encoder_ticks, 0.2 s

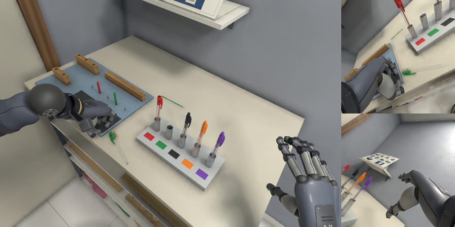R joints 11 61 -39 94 25 38 30, 541 -253 181, 67 61 -42, 31 28 91, 96, tips 15 -12 123, 21 106 124, 4 106 125, -13 107 122, -28 104 102. L joints -6 26 -19 122 4 -75 32, 427 204 29, -1 0 -100, -100 -3 1, 8, tips 18 -30 107, 18 -64 108, 7 -44 74, -10 -40 66, -22 -39 59. Torso joints 816. Base. Camera 214 -182 553, 58 38 -72, 61 -79 8
2170,2737,1610,3113,2338,2480,2391,96,15,-12,123,21,106,124,4,106,125,-13,107,122,-28,104,102,1981,2340,1829,3441,2090,1197,2409,8,18,-30,107,18,-64,108,7,-44,74,-10,-40,66,-22,-39,59,816,0,0,2048

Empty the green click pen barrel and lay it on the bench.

2170,2737,1609,3113,2337,2480,2391,96,15,-12,123,21,106,124,4,106,125,-13,107,122,-28,104,102,1977,2339,1828,3442,2083,1204,2410,9,18,-30,107,18,-64,108,7,-44,74,-10,-40,66,-21,-39,59,816,0,0,2048
